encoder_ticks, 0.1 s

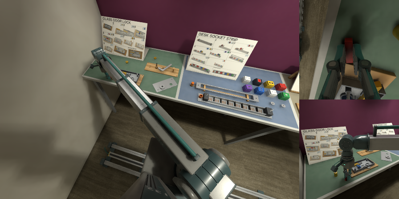R joints -55 88 201 201 0 -88 -57, 546 706 901, 0 0 -100, 93 37 0, 11. Torso joints 669. Camera 19 189 1642, 48 14 -86, 29 -96 0
1423,3049,201,201,2047,1049,1399,11,669

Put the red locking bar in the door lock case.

1424,3059,200,200,2047,1040,1398,0,669
